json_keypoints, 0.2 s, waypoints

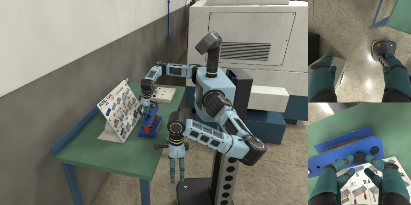R 440 -81 1003, 9 -5 -99, 55 84 0, 23, tips 19 -19 131, 19 20 131, -19 19 131, -19 -19 131. L 299 481 1080, 0 0 -100, 0 -100 0, 112, tips 19 66 131, 19 -66 131, -19 -66 131, -19 66 131. Base. Camera 379 1137 1738, 0 -88 -47, -100 1 -3
{"right": {"points": [429.6, -74.4, 1122.1, 428.2, -99.0, 1002.7, 451.9, -62.7, 1002.8], "thumb": [18.8, -19.4, 131.4], "index": [18.6, 20.1, 131.2], "middle": [-18.6, 19.2, 131.3], "ring": [-18.6, -19.3, 131.2]}, "left": {"points": [299.2, 481.5, 1200.5, 299.0, 415.6, 1080.5, 299.0, 547.3, 1080.4], "thumb": [18.6, 66.1, 131.1], "index": [18.6, -66.1, 131.0], "middle": [-18.6, -66.1, 131.0], "ring": [-18.6, 66.1, 131.0]}, "base": [0.0, 0.0, 0.000]}

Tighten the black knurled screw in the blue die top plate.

{"right": {"points": [429.6, -74.6, 1121.7, 431.8, -93.2, 1002.3, 447.8, -69.8, 1002.3], "thumb": [18.7, -13.9, 129.4], "index": [18.6, 12.2, 128.2], "middle": [-18.6, 11.8, 128.2], "ring": [-18.6, -11.9, 128.3]}, "left": {"points": [299.2, 481.6, 1200.4, 299.0, 415.8, 1080.4, 299.1, 547.5, 1080.4]}, "base": [0.1, -0.2, 0.000]}
